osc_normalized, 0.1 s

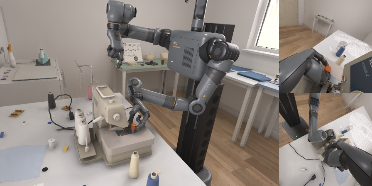R 521 -89 1123, 22 -52 -83, -16 82 -55, 0, tips 35 77 95, 30 110 121, 6 40 65, -13 38 60. L 507 166 864, 70 39 -60, 60 -78 20, 6, tips 17 -31 123, 25 -62 125, 6 -45 64, -14 -43 56. Base. Camera 849 767 1312, -47 -79 -38, -87 49 6

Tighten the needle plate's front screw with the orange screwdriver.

[0.000, 0.000, 0.000, 0.000, 0.000, 0.000, 1.00, 0.000, 0.000, 0.000, 0.000, 0.000, 0.000, 0.000, 0.000, 0.000, 0.000, 0.000, 0.000, 0.003, 0.007, 0.003, -0.001, 0.000, -0.029, 1.00, 0.000, 0.000, 0.000, 0.000, 0.000, 0.000, 0.000, 0.000, 0.000, 0.000, 0.000, 0.000, 0.000, 0.000, 0.000]
